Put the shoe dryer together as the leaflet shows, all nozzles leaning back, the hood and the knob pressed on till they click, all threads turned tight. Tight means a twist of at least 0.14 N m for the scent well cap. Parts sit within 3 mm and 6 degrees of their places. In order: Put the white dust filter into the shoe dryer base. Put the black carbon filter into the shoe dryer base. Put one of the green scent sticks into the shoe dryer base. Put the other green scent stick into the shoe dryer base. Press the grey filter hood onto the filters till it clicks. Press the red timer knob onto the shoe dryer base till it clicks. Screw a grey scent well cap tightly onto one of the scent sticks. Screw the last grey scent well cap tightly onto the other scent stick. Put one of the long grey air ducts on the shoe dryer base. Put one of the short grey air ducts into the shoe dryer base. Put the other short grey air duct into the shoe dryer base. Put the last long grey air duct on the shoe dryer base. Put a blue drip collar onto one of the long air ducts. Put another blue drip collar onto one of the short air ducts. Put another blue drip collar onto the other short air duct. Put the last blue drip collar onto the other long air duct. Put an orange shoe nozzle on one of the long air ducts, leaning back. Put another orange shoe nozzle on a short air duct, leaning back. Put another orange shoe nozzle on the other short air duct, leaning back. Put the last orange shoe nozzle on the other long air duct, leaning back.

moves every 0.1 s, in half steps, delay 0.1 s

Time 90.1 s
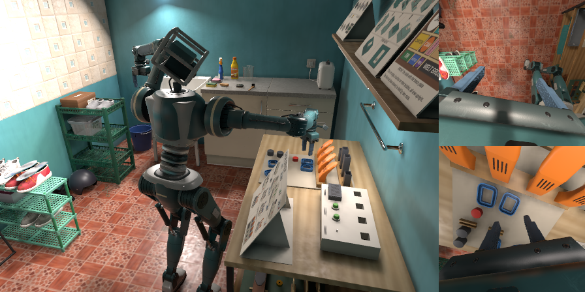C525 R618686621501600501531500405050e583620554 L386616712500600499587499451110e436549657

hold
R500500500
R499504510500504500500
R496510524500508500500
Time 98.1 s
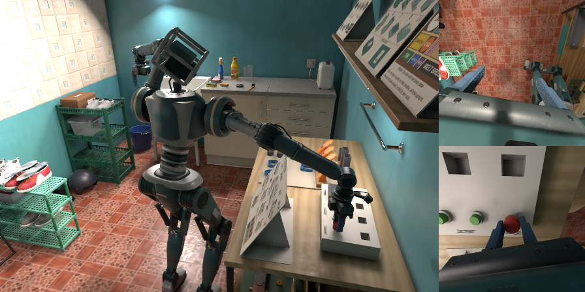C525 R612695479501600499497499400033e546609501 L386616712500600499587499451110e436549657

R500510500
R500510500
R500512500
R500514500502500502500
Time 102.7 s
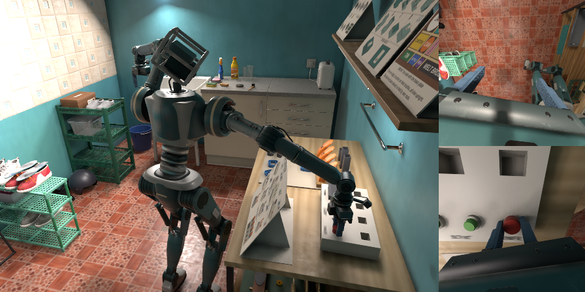C525 R612699479501600499497499400033e547612502 L386616712500600499587499451110e436549657

hold
R500500500
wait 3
R500500500500500500510
R500500500500500500509
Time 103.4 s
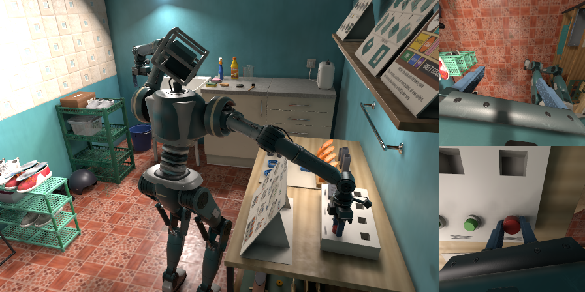C525 R612699479501600499497499400034e547612502 L386616712500600499587499451110e436549657

hold
hold
R500498500
R500488500
R498474502
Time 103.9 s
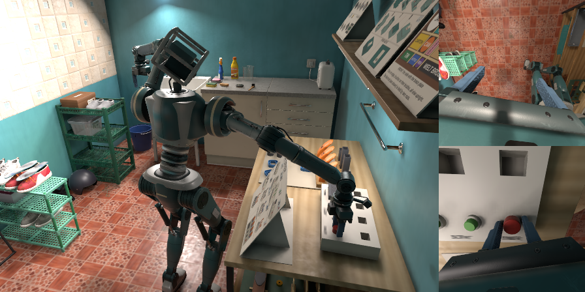C525 R612698479501600499497499400042e547611502 L386616712500600499587499451110e436549657

R495458518500498500500
R493452539500498500503
R491472569500496500500
R489494595
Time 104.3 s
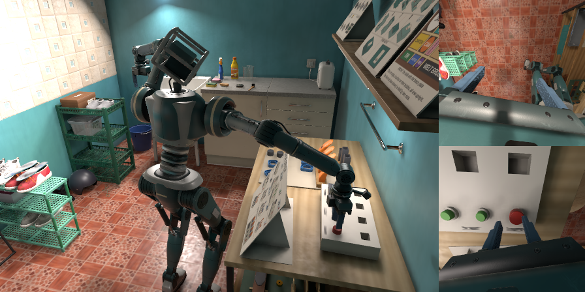C525 R611690485501600499498499400045e543601501 L386616712500600499587499451110e436549657

R488504605502496502500e494474502
R486504605502494502500e502480506
R486504605500494500500e507478510
R484504608500496500500e513480513
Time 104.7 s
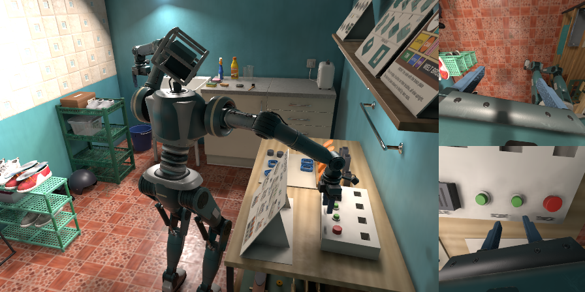C525 R608690508501600499502499400045e544595502 L386616712500600499587499451110e436549657

R486504605500496500503e519488515
R488504603500494500500
R488504605
R486504603502496500500
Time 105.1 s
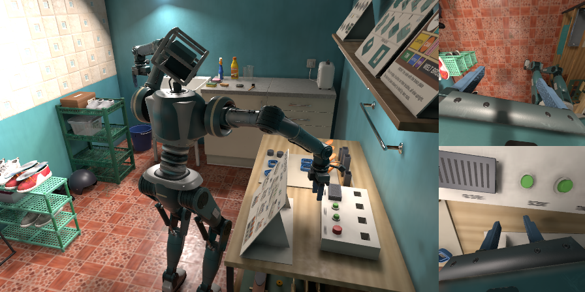C525 R605691529501600499506499400048e547593505 L386616712500600499587499451110e436549657

R486504603500494500500e534512521
R486504605500494500503e538520523
R486504607e540524525 L500500500
R486504603500496500500
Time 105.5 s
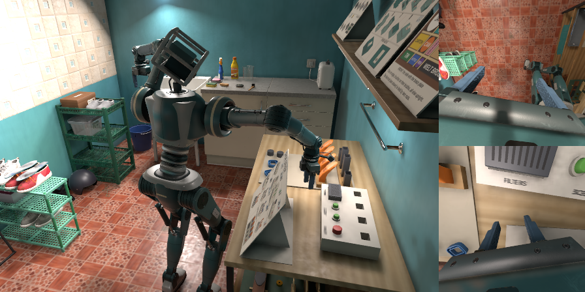C525 R602692553502600499509499400051e555595510 L386616712500600499587499451110e436549657

R486504603500494500500
R484504604500494500500
R482504604500494500500
R478504604500494500503
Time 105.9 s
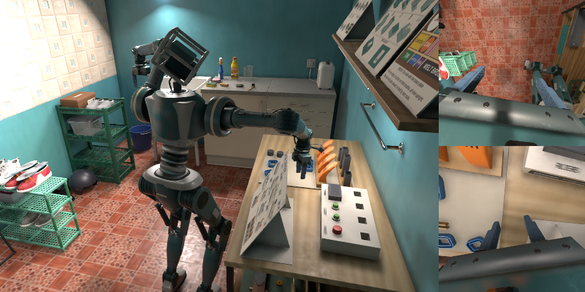C525 R598693579502600499513499401051e568604521 L386616712500600499587499451110e436549657

R476504604
R476504606502496500500
R478504604502494500500
R478502602500494500500
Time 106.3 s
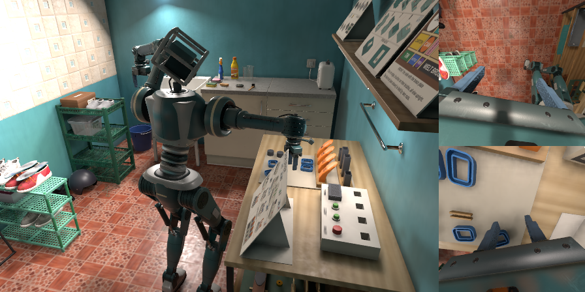C525 R592694603502600500517500401054e577615535 L386616712500600499587499451110e436549657

R478504602500496500500
R478504604500496500503
R476504606500494500500e519536593
R476504604500494498500e511532595
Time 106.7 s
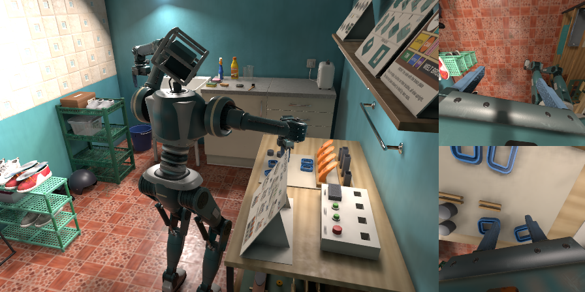C525 R587695626501600500520499402057e582625555 L386616712500600499587499451110e436550657

R476502604502494498500e503532596
R476506602e497528596
R478504606502496500500
R478502604502494500500
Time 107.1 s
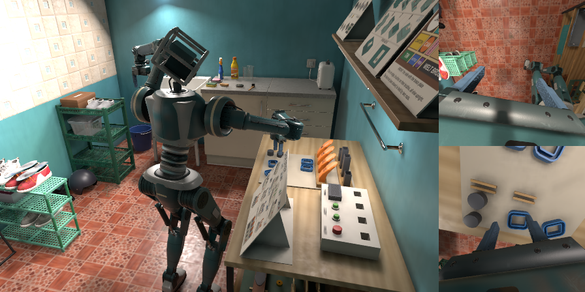C525 R582696649502600500523500403057e582632577 L386616712500600499587499451110e436550657

R478502598500494498500
R481508586500496498500
R486526555
R494540527
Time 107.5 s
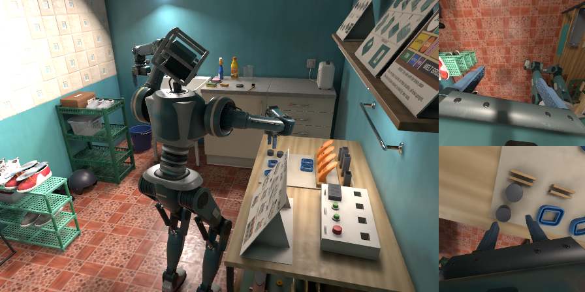C525 R577697667502600500527499404057e578634592 L385616712500600499587499451110e436550657

R499534508
R500520502
R502510498
R500504498
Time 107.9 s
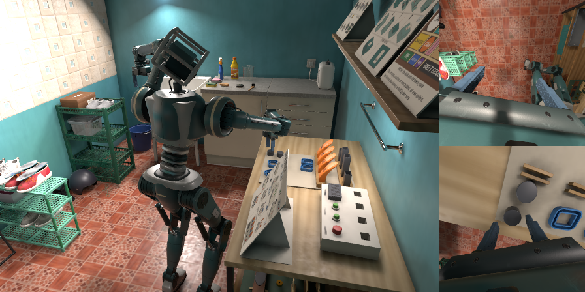C525 R576704671502600500527499404057e575637596 L386616712500600499587499451110e436550657

hold
R500500500
R502502500
R504510500500500502500
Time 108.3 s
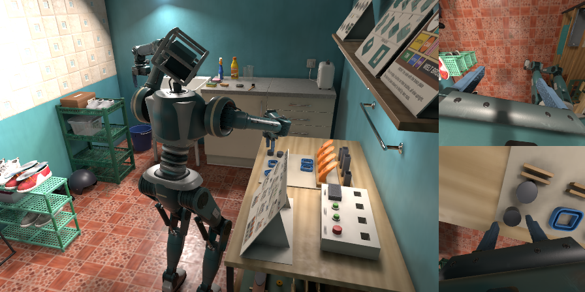C525 R576704671502600500527499404057e575637596 L386616712500600499587499451110e436550657

R506518500500500504500
R504526500
R500530502
R500524500
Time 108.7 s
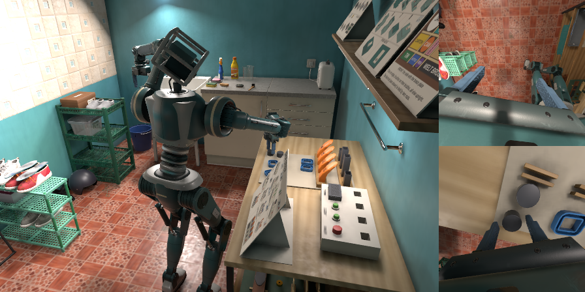C525 R577709671500600500527500404057e574640597 L386616712500600499587499451110e436550657

R500514500
hold
hold
R500500500500500500460
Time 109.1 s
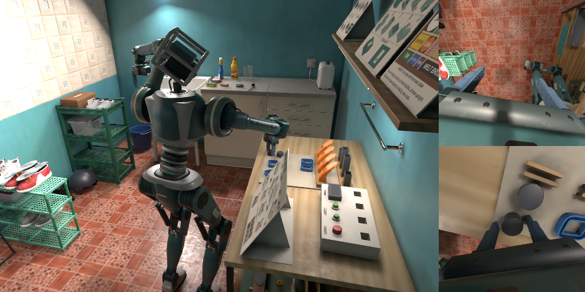C525 R577711671500600500527500404057e574640597 L386616712500600499587499451110e436550657

R500500500500500500460
R500500500500500500460
R500500500500500500460
R500500500500500500490
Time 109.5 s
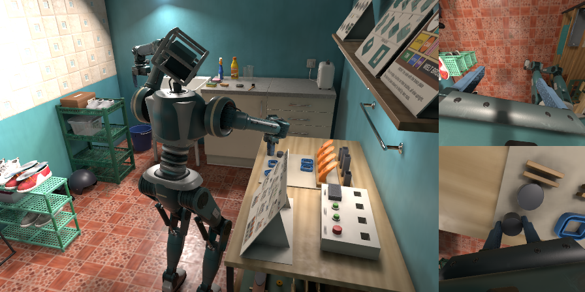C525 R577711671500600500527500404040e574640597 L386616712500600499587499451110e436550657

R500500500500500500490
R500500500500500500490
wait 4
R500484500
R502466496
R507446483500494500500
R509438463500486500500
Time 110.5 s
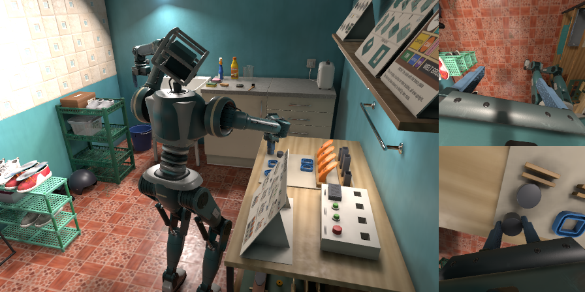C525 R577706670501600500528500404040e576637594 L386616712500600499587499451110e436550657

R517452434500478502500
R523480410500470502500
R528492399500466502500
R528492399498466502500
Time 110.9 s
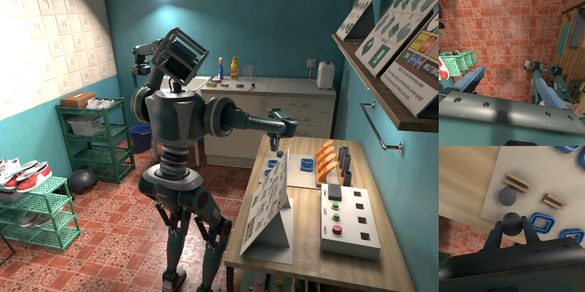C525 R582698654500600501546501411040e582632576 L386616712500600499587499451110e436550657

R528490398498464500500
R526490400500464500500
R528490399500466502500
R528492399498466502500
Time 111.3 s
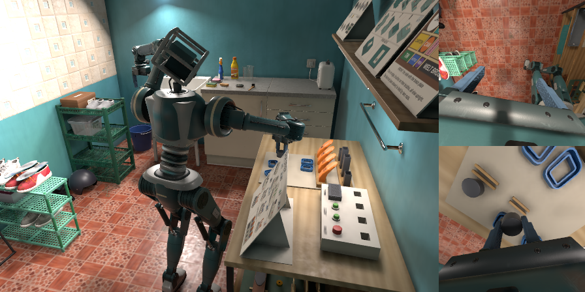C525 R588695632500600501568500427040e582626555 L386616712500600499587499451110e436550657

R528492399500466500500
R526490400500466500500
R528490399500466502500
R528490399500464502500
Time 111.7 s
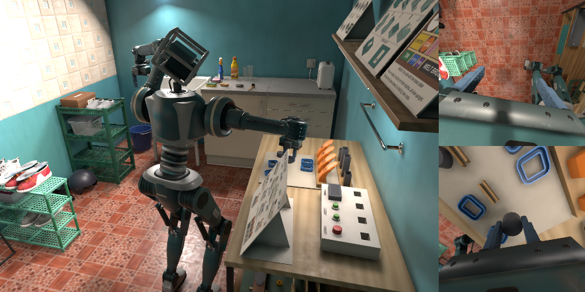C525 R595693609500600501585500447040e577616536 L386616712500600499587499451110e436550657

R526490400500464500500
R524490400500466500500
R524492400498466500500
R524492398498466500500e458462449
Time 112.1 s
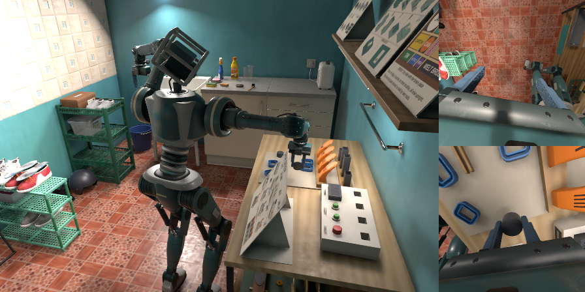C525 R600692590500600501595501468040e571608526 L386616712500600499587499451110e436550657

R520492398500466500500e454468449
R518490398500464500500
R518490396500464500500
R518490398500466500500
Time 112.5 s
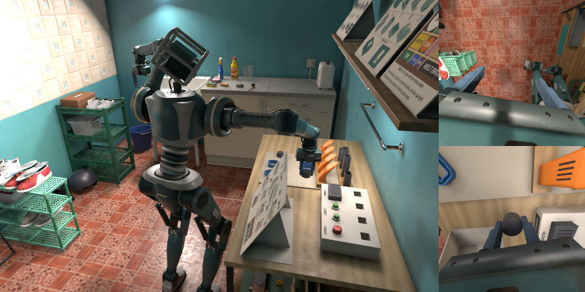C525 R606689564500600500600500498040e559599513 L386616712500600499587499451110e436549657

R516490398500466500500
R516492398500464500500
R518492398500464500500e466498475
R518490396500464500500
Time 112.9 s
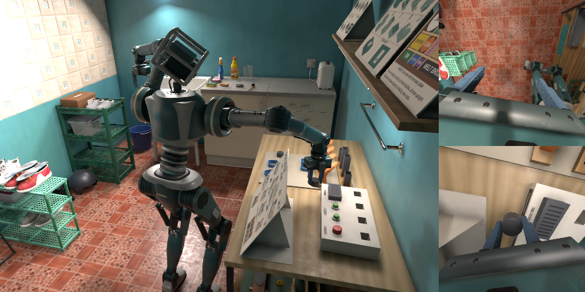C525 R609687541500600500597500524040e551596507 L386616712500600499587499451110e436549657

R516490396500464500500
R518492396500464500500
R518492400500464500500
R516492400498464500500
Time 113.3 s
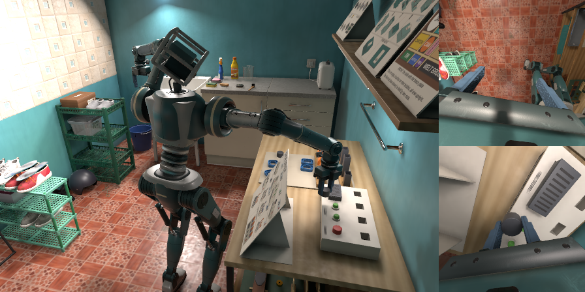C525 R613685521500600500589500546040e547597504 L385616712500600499587499451110e436549657

R517492406498468498500
R514498421500472498500
R508518449500482500500
R504536478498492500500e508530499
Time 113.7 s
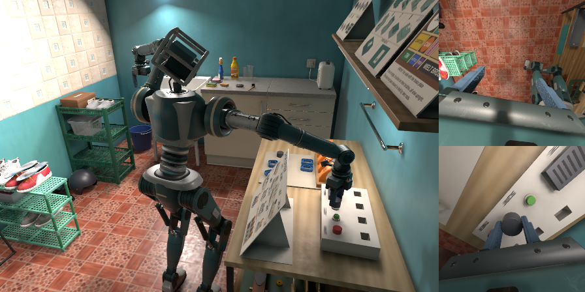C525 R617684499500600500574500567040e547602503 L385616712500600499587499451110e436549657

R504534496e504524500
R500522500e506510502
Re504500502
R500502500
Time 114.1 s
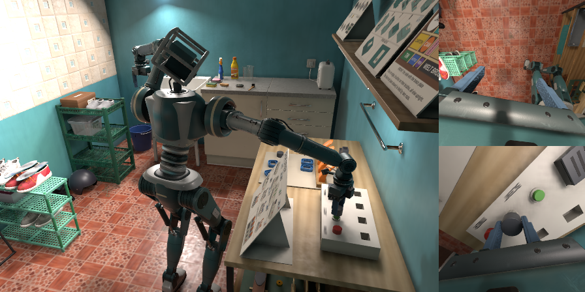C525 R617690498500600499572501569040e548605503 L386616712500600499587499451110e436549657

hold
hold
R502506502502500500500
R502514502
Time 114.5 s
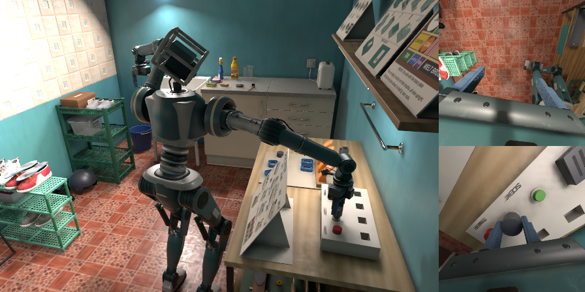C525 R617691497500600499572501569040e548605503 L386616712500600499587499451110e436549657

R502520500
R500520500
R500516500
R500510500500504498500
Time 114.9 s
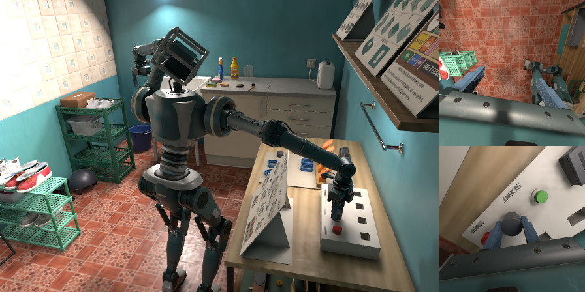C525 R617695498500600499572500569040e550607504 L386616712500600499587499451110e436549657

R500506500500524500500
R500502500500548500500
R500502500500576500500
R500502500500596500500
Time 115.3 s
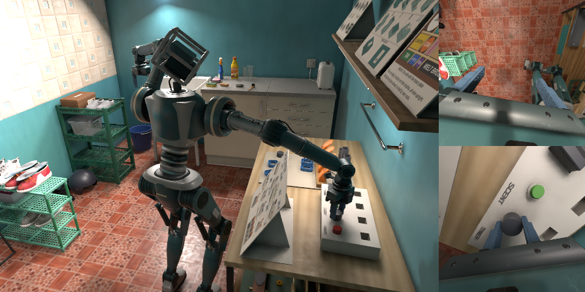C525 R617696498501600499592500539040e550606505 L386616712500600499587499451110e436549657

R500502500500606500500e508492505
R500502500502608502500
R500502500502606500500
R500502500500602500500
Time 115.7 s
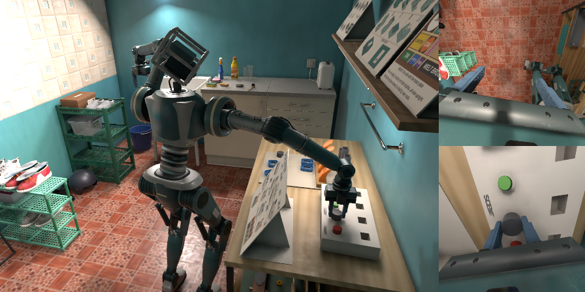C525 R617696498501600500595499470040e552604506 L385616712500600499587499451110e436549657

R500502500500578502500
R500502500500550500500
R500502500500538500500e502502500
R500502500502536502500
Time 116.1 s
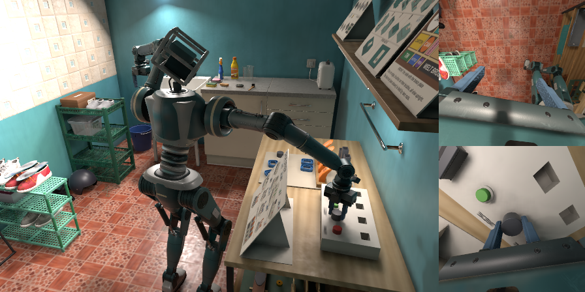C525 R617696498501600499564499424040e553601507 L385616712500600499587499451110e436549657

R500502500502534500500
R500502500500538500500
R500502500500566502500
R500500500502592502500
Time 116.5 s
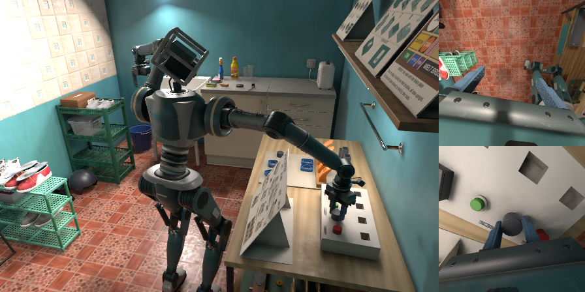C525 R617696498501600499532499405040e555600509 L385616712500600499587499451110e436549657

R500500500502604500500
R500500500502606500500e511492509
R500500500502606500500
R500500500502602500500
